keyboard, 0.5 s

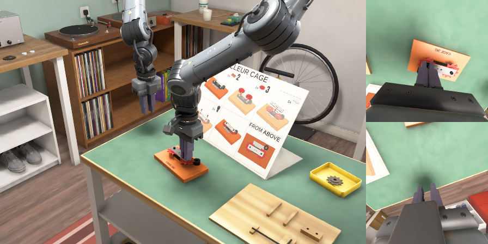R -126 594 1161, 0 100 0, -81 0 -59, 20. L 14 637 932, 1 100 0, -67 0 74, 6. Base. Camera 1539, 0 49 87, 100 0 0

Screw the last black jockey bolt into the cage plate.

L> d1 e34 z15
